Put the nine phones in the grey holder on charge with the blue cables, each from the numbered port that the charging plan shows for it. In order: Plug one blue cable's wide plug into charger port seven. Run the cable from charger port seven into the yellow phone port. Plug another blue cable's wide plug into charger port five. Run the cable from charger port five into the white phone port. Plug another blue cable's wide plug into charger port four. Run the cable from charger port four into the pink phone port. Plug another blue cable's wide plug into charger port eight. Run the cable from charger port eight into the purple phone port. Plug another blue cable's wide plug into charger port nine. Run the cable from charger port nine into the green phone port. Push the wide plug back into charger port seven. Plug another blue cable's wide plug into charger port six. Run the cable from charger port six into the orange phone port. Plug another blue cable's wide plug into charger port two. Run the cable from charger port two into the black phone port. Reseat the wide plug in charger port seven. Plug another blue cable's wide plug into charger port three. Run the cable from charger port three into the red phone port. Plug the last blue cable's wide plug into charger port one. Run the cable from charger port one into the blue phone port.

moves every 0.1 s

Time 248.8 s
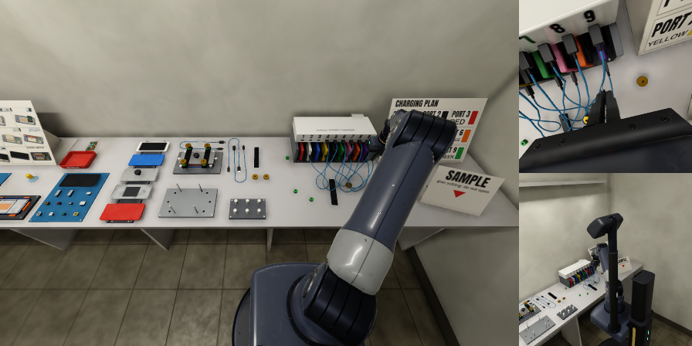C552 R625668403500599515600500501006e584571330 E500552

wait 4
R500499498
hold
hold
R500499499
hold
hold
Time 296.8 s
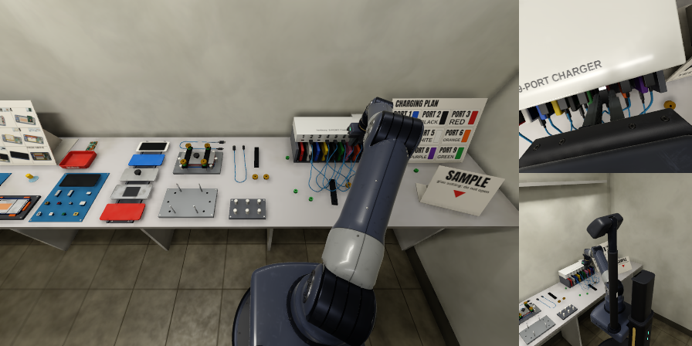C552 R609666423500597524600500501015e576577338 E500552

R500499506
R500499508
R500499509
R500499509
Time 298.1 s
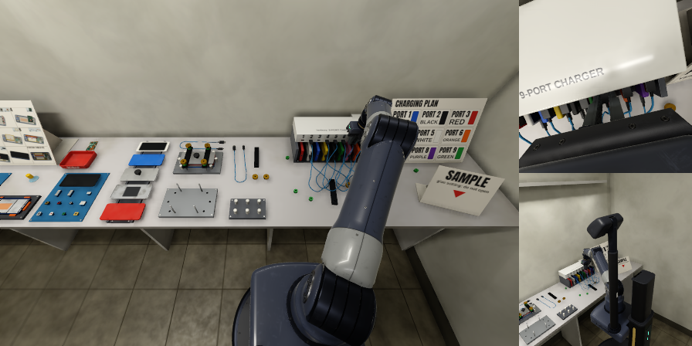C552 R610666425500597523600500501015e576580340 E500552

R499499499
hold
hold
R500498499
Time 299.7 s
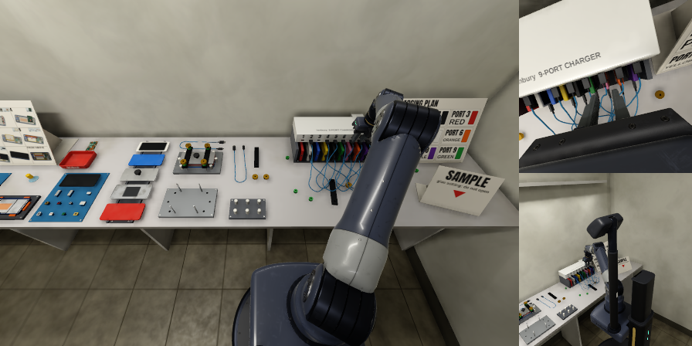C552 R610654418500597524600500500026e575567332 E500552

R498499498500499500497
R494497497
R488495496
R476494493
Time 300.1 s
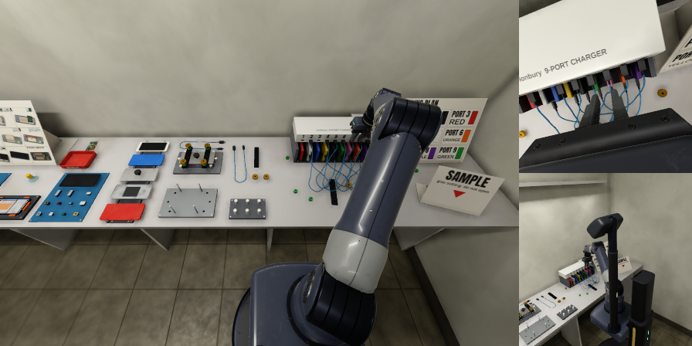C552 R607654417500597524600500501023e573565332 E500552

R464495490501499500500
R451495487501498500500
R443497484501498500500
R439499483501498500500
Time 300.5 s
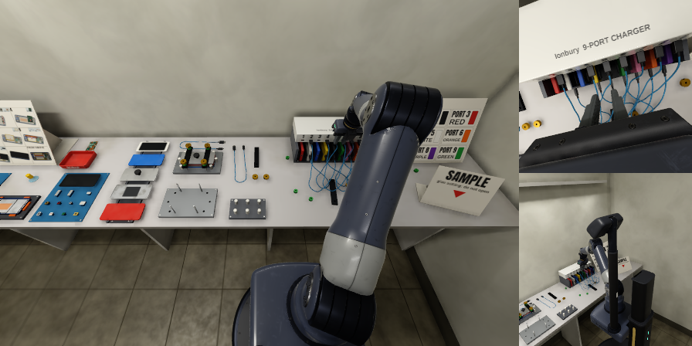C552 R583652411499597526600500503023e563554327 E500552

R436499482
R438499483500498500500
R437500483
R439501483501498501500
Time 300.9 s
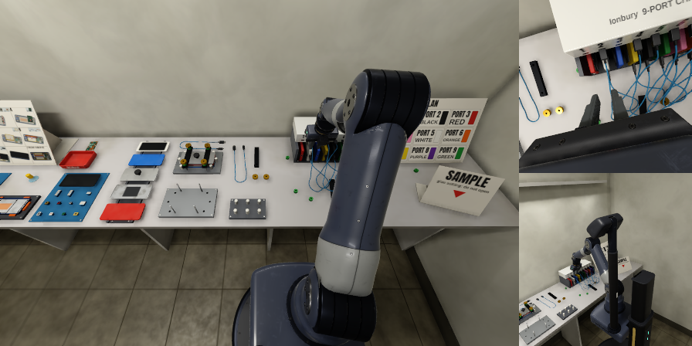C552 R556652404499596526600499506023e550546321 E500552

R438501483501498501500
R439500483501498500500
R438500483501497500500
R437500482
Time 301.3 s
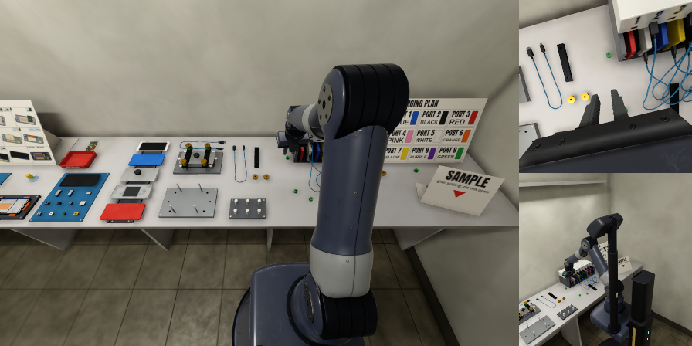C552 R528653396499596528600499509023e538542316 E500552

R439499483500498501500
R447498485501498501500
R455499487
R467499491500499501500
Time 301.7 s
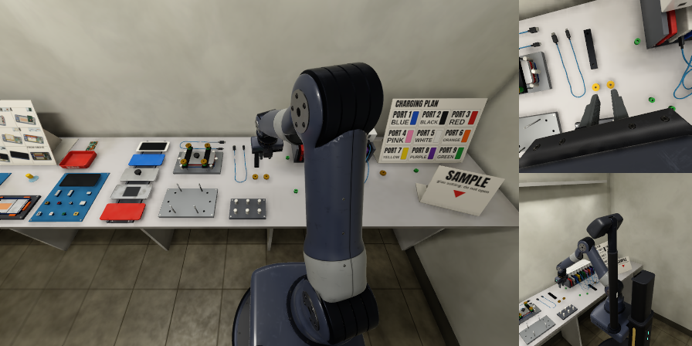C552 R506652390498596529599499511023e527540312 E500552

R480499494500499501500
R491499497
hold
R501499499
R501499499
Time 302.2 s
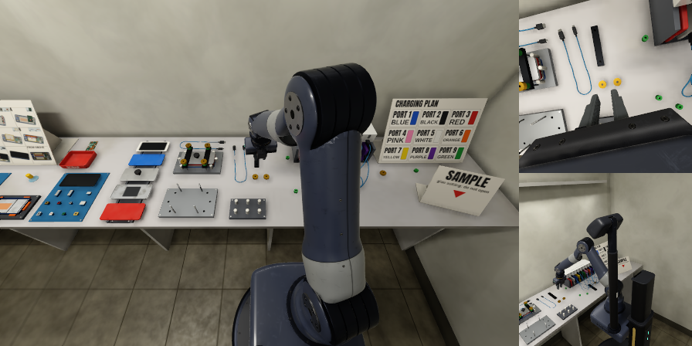C552 R502652389497596529599500512023e525540311 E500552

B500501500
B500509500
B499522500
B499537501
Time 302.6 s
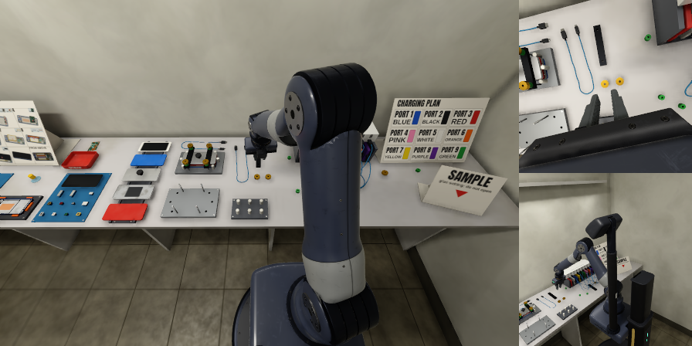C552 R502652389497596529599500512023e524540311 E500552

B499548501
B499554501
B498553501
B498547501
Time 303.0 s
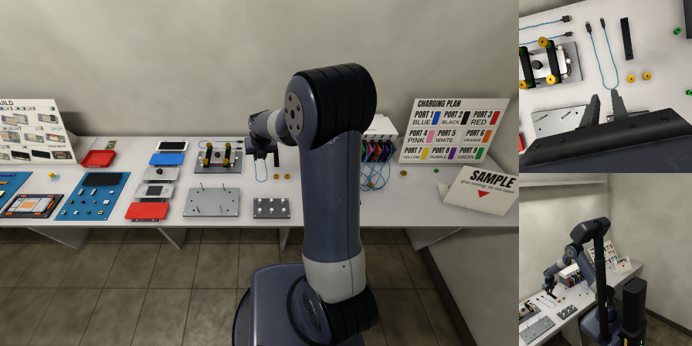C552 R503652389497596529599500512023e525540311 E500552

B499536501
B500523501
hold
hold
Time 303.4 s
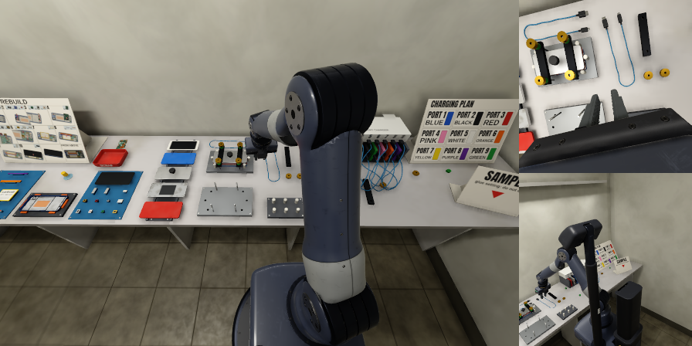C552 R503652389497596529599499512023e526540311 E500552

hold
hold
R500500507
R502501517
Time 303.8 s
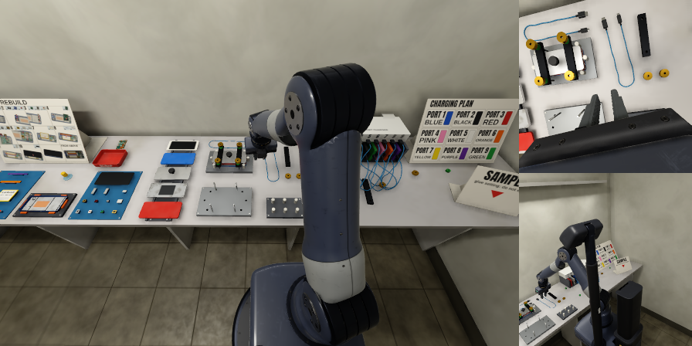C552 R503652391497596529599500512023e525541312 E500552

R502503530
R502504542
R503505553
R503505560
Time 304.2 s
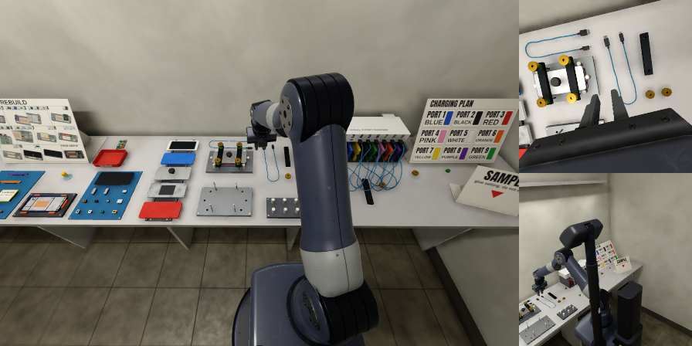C552 R503654408497596528599500512023e524550324 E500552

R502507561501501500500
R503511557
R502521549
R502530541
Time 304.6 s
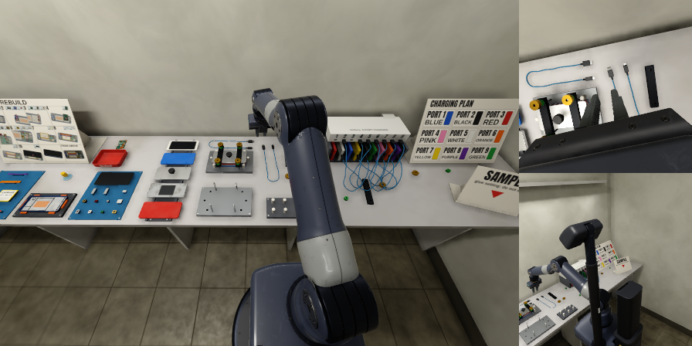C552 R504660433497596528599500511023e523570340 E500552

R502535530
R501536521
R500530513
R501520508
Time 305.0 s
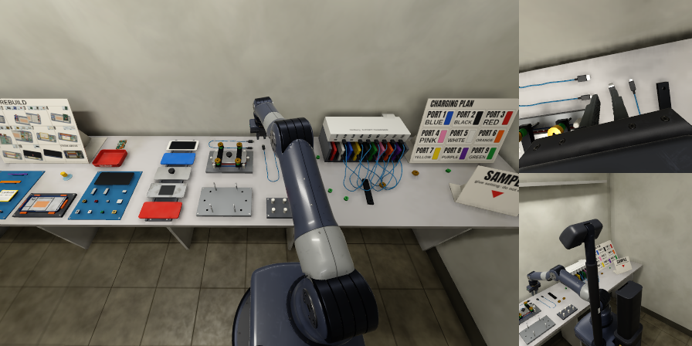C552 R504674443497596528599500511023e523589349 E500552

R501508504
hold
R500499499
hold
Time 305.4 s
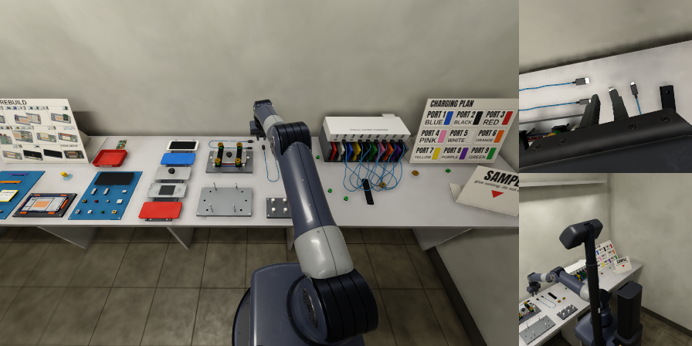C552 R504678445497596529599500511023e523592350 E500552

R501500499
R503504498
R505509497
R506514495500500501500
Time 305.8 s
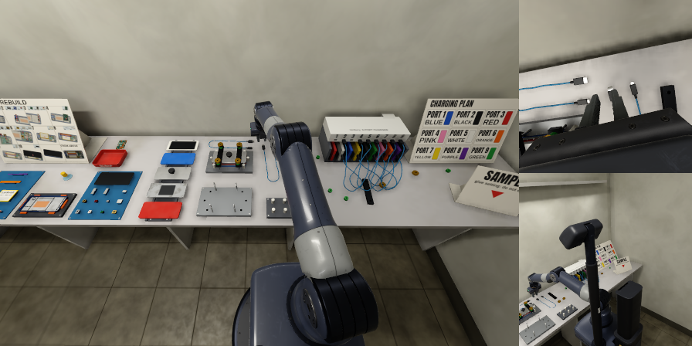C552 R505680444497596529599500511023e523593350 E500552

R507516495
R507515495
R505512496
R503506498
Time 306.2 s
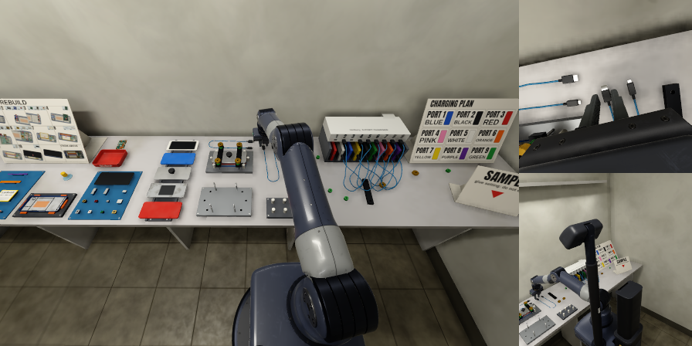C552 R507687442496596529599500511023e524594350 E500552

R501501499
hold
hold
R500503498500499500500
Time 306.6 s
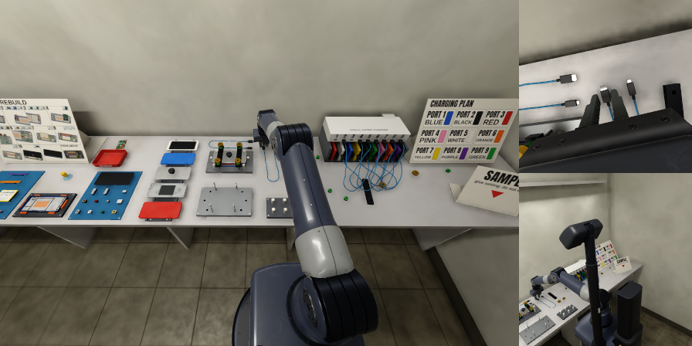C552 R507688442496596529599500511023e524594350 E500552

R500506497
R500507497
R500506498
hold
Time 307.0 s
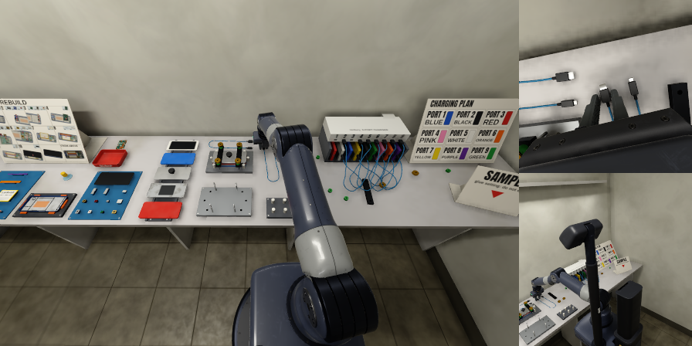C552 R507691442496596529599500512023e524595351 E500552

R501500499
hold
R501499499500500500477
hold
hold
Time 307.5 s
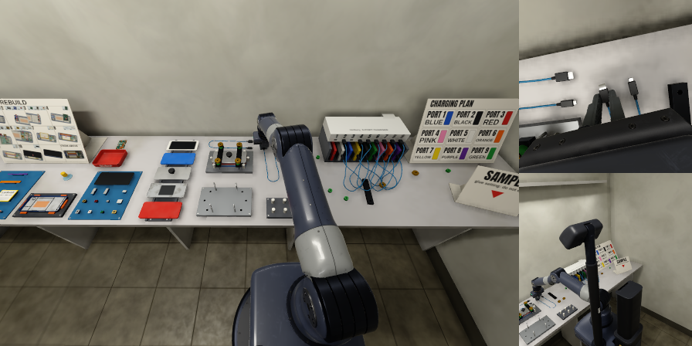C552 R507691442496596529599500512015e524595351 E500552

hold
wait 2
R501497499
R501495499
R501493498
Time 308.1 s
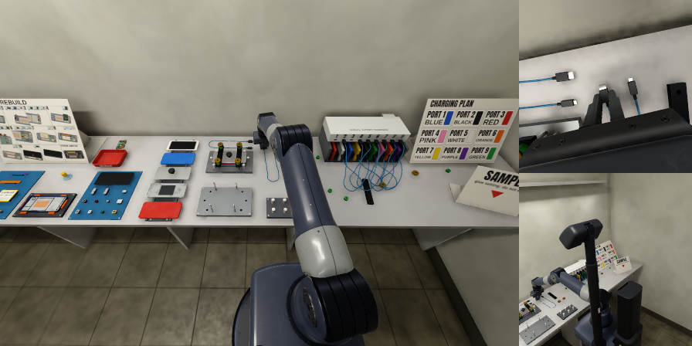C552 R507690442496596529599500512015e524595351 E500552

R501490497499500500500
R501486494
R501482491499500500500
R501478488498501500500
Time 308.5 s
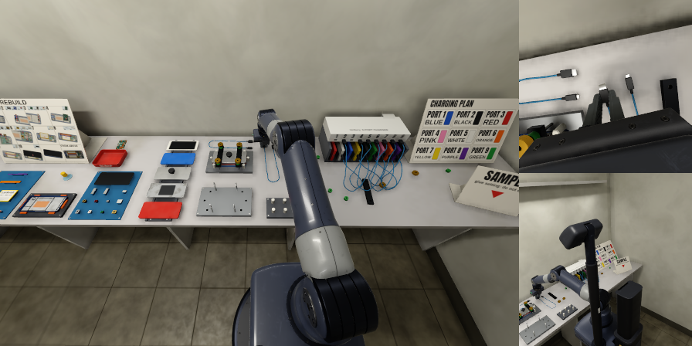C552 R508685439496596528599500512015e525589349 E500552

R502474485
R502470481498501499500
R503467479
R503463477498501500500
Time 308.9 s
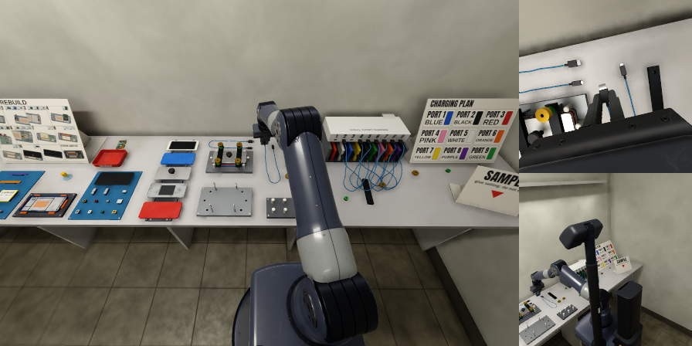C552 R508672432498597526599500511015e525575343 E500552

R504459474498501500500
R504455471498501500500
R505453470499501500500
R506448469500502500500
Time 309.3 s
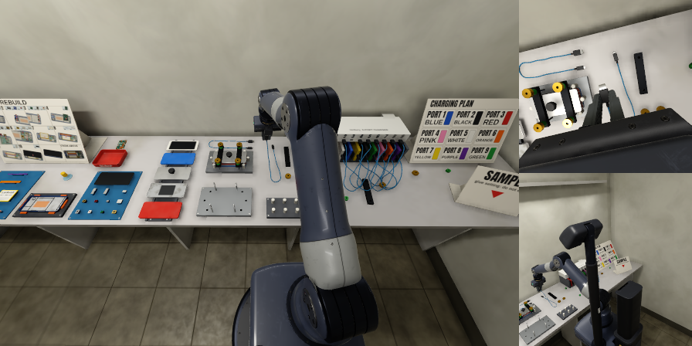C552 R510653420498597524600500509015e527557332 E500552

R507447469
R508446472502502500500
R509445475503502500500
R510444478504501500500
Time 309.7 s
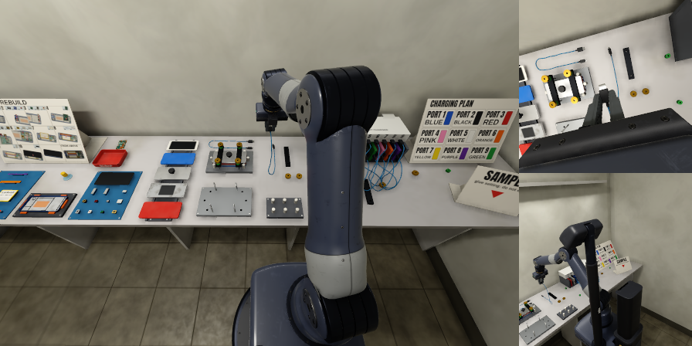C552 R513629408498596527600500506015e530541315 E500552

R512445481505501500500
R513446483506502500500
R514444484506502500500
R516445484506502500500
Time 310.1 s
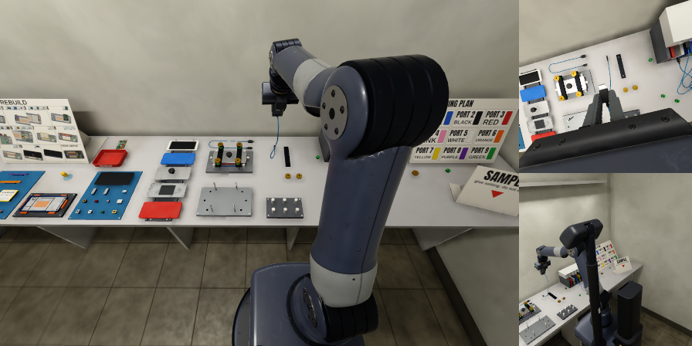C552 R518605401499593536600500504015e535532298 E500552

R517446483506501500500
R519448482505501500500
R521449480504501500500
R522454478503501500500
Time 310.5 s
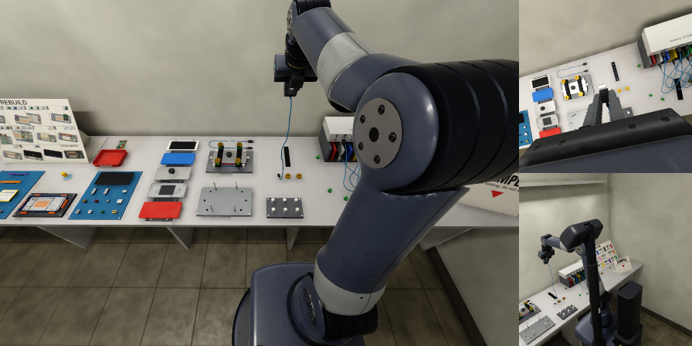C552 R526582393499590543600500502015e538527284 E500552

R524459477502501500500
R527463473
R529467469501500500500
R531474464500500500500
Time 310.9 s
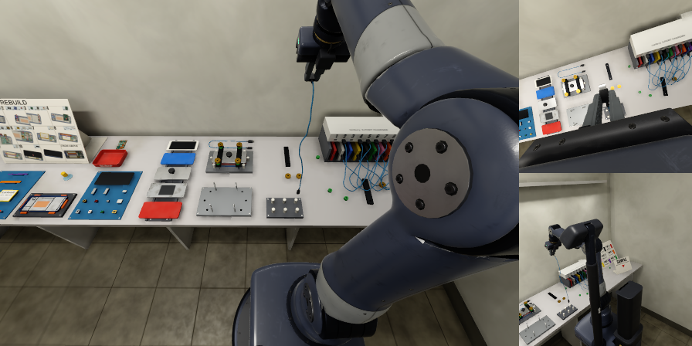C552 R536567383499589545600500501015e541525271 E500552

R533479460498501500500
R535485458497501500500
R537491458497500499500
R541496457496500499500
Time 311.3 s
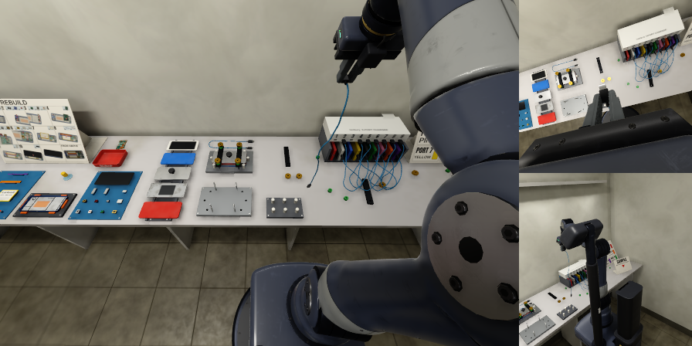C552 R551559366499590544600500501015e540525257 E500552

R542501458496500500500
R545505460496500500500
R548507462495500499500
R548509466495501499500
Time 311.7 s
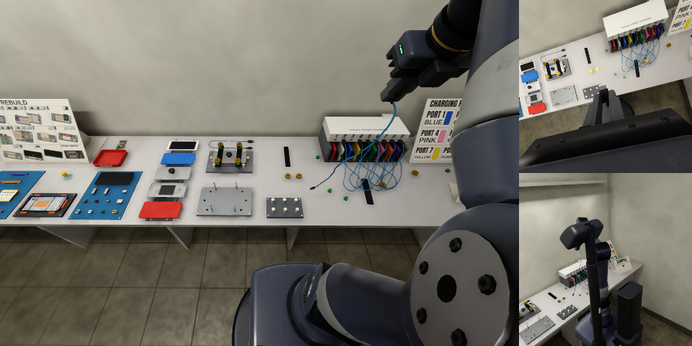C552 R572560346499592538600500502015e534526251 E500552

R548511470495501499500
R545511474496500499500
R541510478496500500500
R538510481496501500500
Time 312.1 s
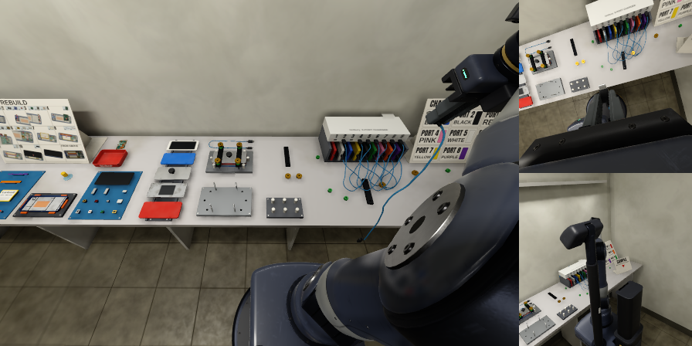C552 R592564334499594533600500501015e533526256 E500552

R535510485496500499500
R531508488497500499500
R528506491
R524504493498500500500
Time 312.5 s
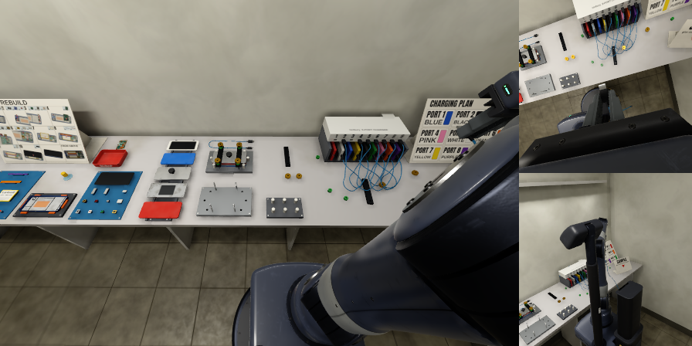C552 R605567328500595530600500501015e538525262 E500552

R519502495498500500500
R514501498
R510500499499500500500
R505500499
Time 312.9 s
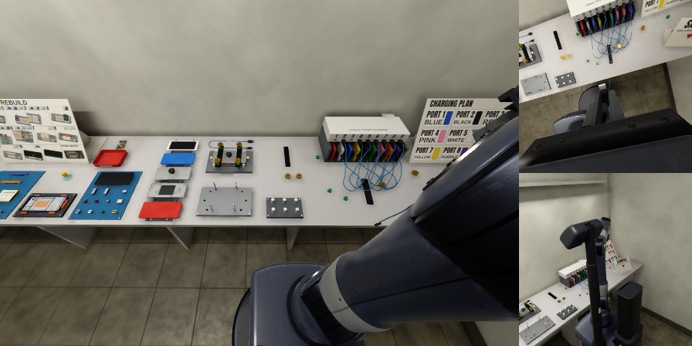C552 R612568327499596528600501501015e542525265 E500552

hold
R500500500
hold
hold
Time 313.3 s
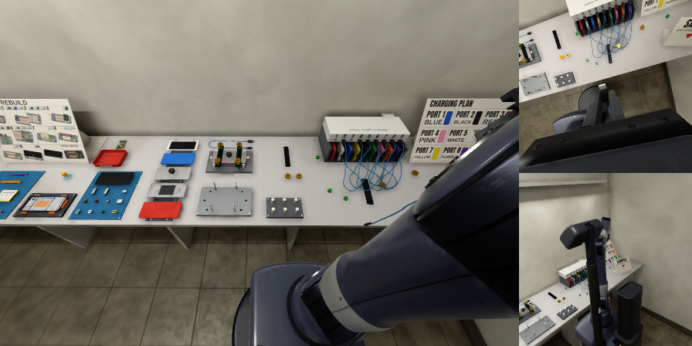C552 R612568327499596528600500501015e543525265 E500552

hold
hold
R500501501
hold
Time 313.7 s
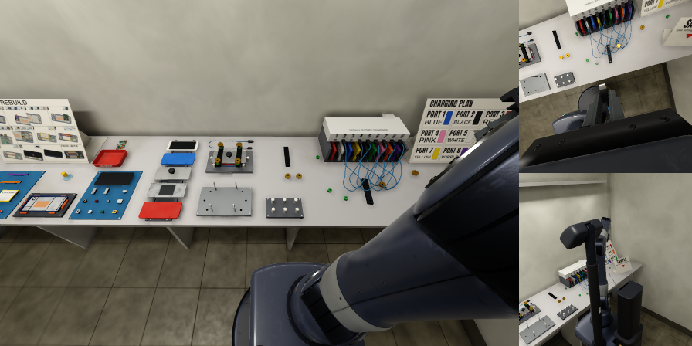C552 R612568327499596528600500501015e543525265 E500552

hold
hold
hold
hold
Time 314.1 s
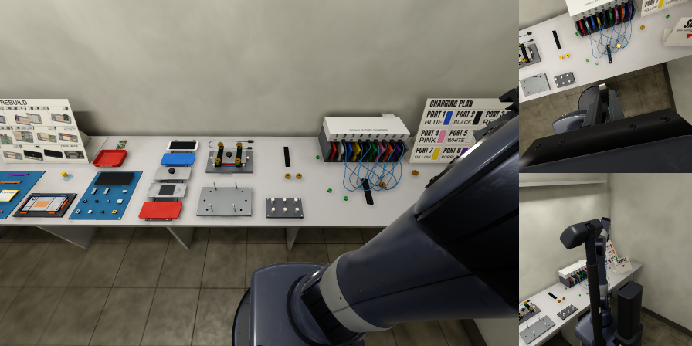C552 R612568327499596528600500501015e543525265 E500552

hold
hold
hold
hold
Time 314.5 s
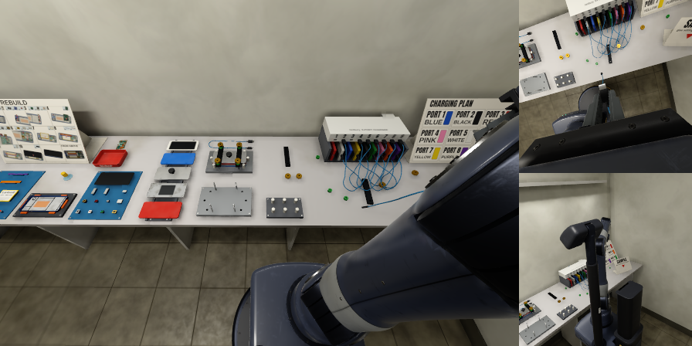C552 R612568327499596528600500501015e543525265 E500552

hold
hold
hold
hold
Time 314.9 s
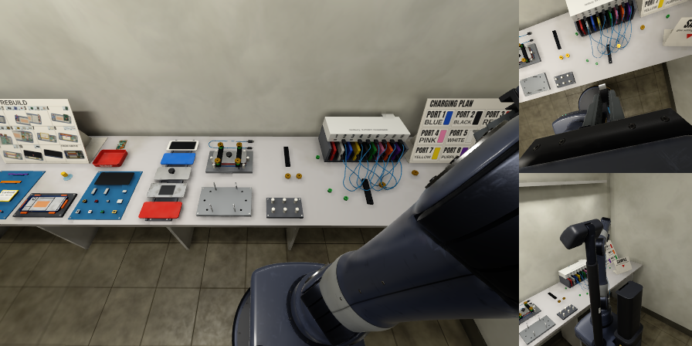C552 R612568327499596528600500501015e543525265 E500552

hold
hold
hold
hold
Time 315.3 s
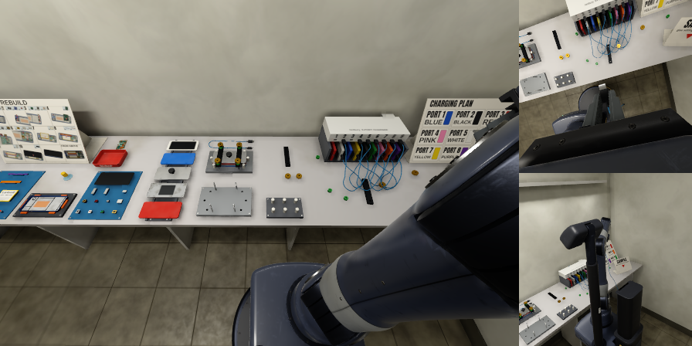C552 R612568327499596528600500501015e543525265 E500552

hold
hold
hold
hold
